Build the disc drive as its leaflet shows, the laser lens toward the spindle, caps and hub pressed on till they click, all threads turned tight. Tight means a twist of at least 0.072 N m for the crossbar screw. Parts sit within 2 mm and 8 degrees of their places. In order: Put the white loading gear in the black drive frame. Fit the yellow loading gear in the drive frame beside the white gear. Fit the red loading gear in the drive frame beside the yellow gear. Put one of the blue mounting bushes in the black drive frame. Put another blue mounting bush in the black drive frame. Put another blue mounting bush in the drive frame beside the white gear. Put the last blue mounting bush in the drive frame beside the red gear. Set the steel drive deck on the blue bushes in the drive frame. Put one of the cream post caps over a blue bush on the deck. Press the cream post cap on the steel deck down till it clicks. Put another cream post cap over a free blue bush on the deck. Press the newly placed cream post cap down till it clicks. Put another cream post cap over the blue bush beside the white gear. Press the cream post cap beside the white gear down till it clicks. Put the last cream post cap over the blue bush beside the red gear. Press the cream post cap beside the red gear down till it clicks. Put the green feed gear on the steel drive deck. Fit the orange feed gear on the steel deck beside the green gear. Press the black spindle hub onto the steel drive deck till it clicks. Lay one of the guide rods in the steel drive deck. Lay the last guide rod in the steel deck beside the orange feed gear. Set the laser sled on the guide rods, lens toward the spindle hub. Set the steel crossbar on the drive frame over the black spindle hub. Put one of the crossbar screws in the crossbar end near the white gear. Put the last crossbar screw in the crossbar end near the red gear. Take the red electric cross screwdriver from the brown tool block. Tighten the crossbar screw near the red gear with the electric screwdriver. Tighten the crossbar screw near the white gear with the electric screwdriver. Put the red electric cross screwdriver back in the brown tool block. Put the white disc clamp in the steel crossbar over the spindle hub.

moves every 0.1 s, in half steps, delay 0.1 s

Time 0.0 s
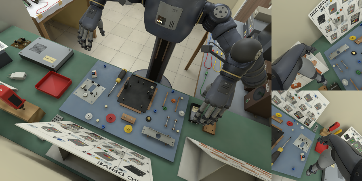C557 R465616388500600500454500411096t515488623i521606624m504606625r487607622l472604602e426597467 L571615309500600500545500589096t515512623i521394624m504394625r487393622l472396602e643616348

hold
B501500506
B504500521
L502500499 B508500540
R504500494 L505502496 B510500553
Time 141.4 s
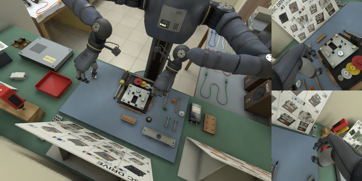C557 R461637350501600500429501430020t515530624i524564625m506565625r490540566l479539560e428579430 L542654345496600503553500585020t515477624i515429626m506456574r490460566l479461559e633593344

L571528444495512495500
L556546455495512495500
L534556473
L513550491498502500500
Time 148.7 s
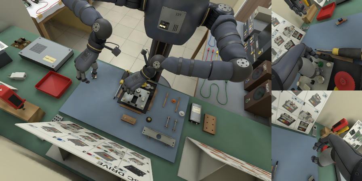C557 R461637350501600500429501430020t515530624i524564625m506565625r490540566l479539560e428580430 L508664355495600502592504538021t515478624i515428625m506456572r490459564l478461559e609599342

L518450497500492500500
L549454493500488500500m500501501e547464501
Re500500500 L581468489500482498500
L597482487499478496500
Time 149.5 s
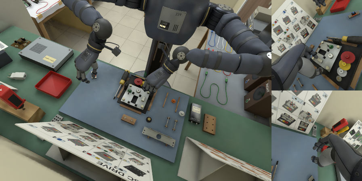C557 R461637350501600500429501430020t515530624i524564625m506565625r490540566l479539560e428581430 L535652350496600500581504558020t515478624i515428625m506457574r490459566l478461559e635591344

L601500487500478498500e589496540
L601508487500478498500
L597518487499478496500
L579540489499480496500
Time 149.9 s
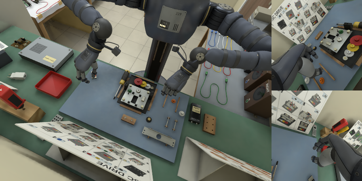C557 R461637350501600500429501430020t515530624i524564625m506565625r490540566l479539560e428580430 L557653347497600499570503571020t515478624i515428625m506457574r490459566l478461559e655592353

L557556491500482498500
L530558496500488498500
L508546500
L500526500
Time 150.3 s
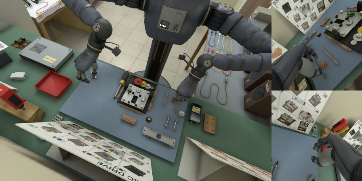C557 R461637350501600500429501430020t515530624i524564625m506565625r490540566l479539560e428580430 L570663345499600498561502579020t515478624i515428625m506457574r490459566l478461559e665598360

hold
L500500500
hold
L500502500t500496500i500504500
L500510500t500495500i500505500
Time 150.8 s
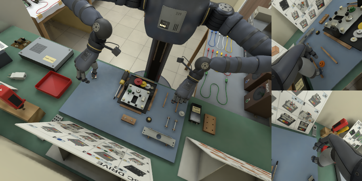C557 R461637350501600500429501430020t515530624i524564625m506565625r490540566l479539560e428580430 L570667345499600498561502580020t515478624i515428625m506457574r490459566l478461559e665600359

L498520500i500505500e495504495
L498518502502502500500t500496500i500505500
L500510500t500496500i500505500
Lt500496500i500505500
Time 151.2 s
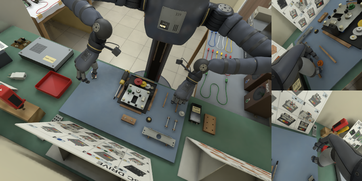C557 R461637350501600500429501430020t515530624i524564625m506565625r490540566l479539560e428581430 L570670345499600499561501579013t515473624i515433625m506457574r490459566l478461559e664601359

Lt500496500i501505500
Lt500496500i501505500
Lt500496500i501505500
Lt500496500i500505500
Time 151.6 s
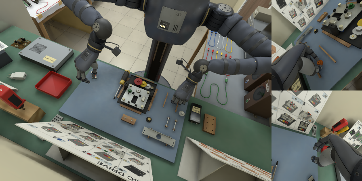C557 R461637350501600500429501430020t515530624i524564625m506565625r490540566l479539560e428580430 L570670345499600499561501579005t515468624i516439626m506457574r490459566l478461559e664601359

Lt500496500i500505500
Lt500499499i500502499
Lt500495498i501506498m500500499r500500499
Lt501490497i502509496m500500497r500500497l501500498
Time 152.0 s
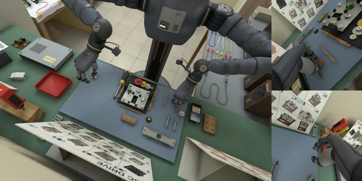C557 R461637350501600500429501430020t515530624i524564625m506565625r490540566l479539560e428580430 L570670345499600499561501579001t515466625i516443626m506457574r490459566l478461559e664601359

Lt501488496i502511496
L500498500t500490497i501509497m500500497r500500497l501499497
L500492500t500491497m500500497r500500497
L500482500t501493498i501508497m500500497l501500498
